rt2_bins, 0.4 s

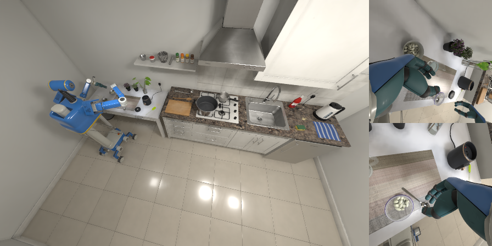R 474 -186 185, -37 39 -84, 46 -71 -53, 21, tips 15 29 125, 24 65 125, 6 65 125. L 587 159 224, -8 -100 -6, -44 -2 90, 31, tips 15 -24 124, 24 -70 126, 6 -70 125. Base. Camera -448 -1580 1569, 50 19 -85, 33 -94 -2

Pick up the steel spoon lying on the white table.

0 121 122 66 121 132 132 199 128 128 128 128 128 128 128 128 128 128 128 128 128 128 128 172 128 128 128 128 128 128 128 128 128 128 128 128
